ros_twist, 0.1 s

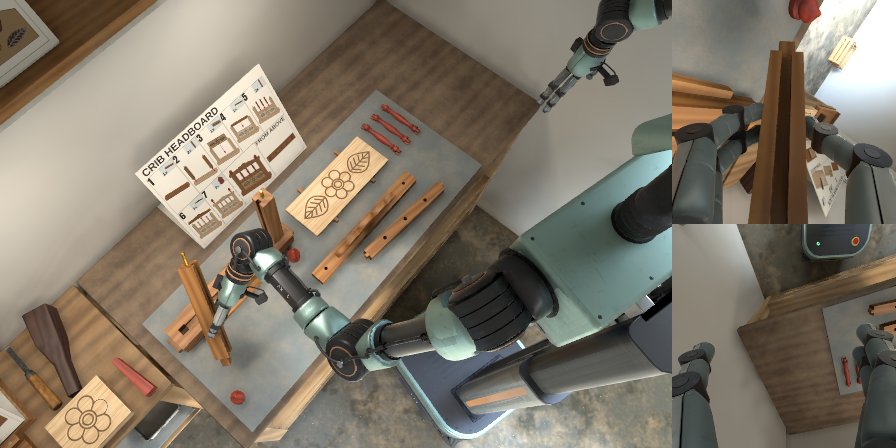R 381 -350 337, 0 0 -100, 0 100 0, 126, tips 0 -75 146, 12 74 147, -12 74 147. L 412 633 154, -27 70 -66, -59 43 69, 30, tips 0 23 145, 12 -24 146, -12 -24 146. Base. Camera 59 531 1415, 30 -20 -93, -56 -83 0

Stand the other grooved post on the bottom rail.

right_twist: {linear: {x: 0.000, y: 0.000, z: 0.000}, angular: {x: 0.00, y: 0.00, z: 0.00}}
right_gripper: {position: 0.126}
right_thumb: {thumb_x: 0.000, thumb_y: 0.000, thumb_z: 0.000}
right_index: {index_x: 0.000, index_y: 0.000, index_z: 0.000}
right_middle: {middle_x: 0.000, middle_y: 0.000, middle_z: 0.000}
left_twist: {linear: {x: 0.070, y: 0.081, z: 0.056}, angular: {x: 0.15, y: -0.85, z: 0.75}}
left_gripper: {position: 0.015}
left_thumb: {thumb_x: 0.000, thumb_y: 0.000, thumb_z: 0.000}
left_index: {index_x: 0.000, index_y: 0.000, index_z: 0.000}
left_middle: {middle_x: 0.000, middle_y: 0.000, middle_z: 0.000}
cmd_vel: {linear: {x: 0.000, y: 0.000}, angular: {z: 0.00}}
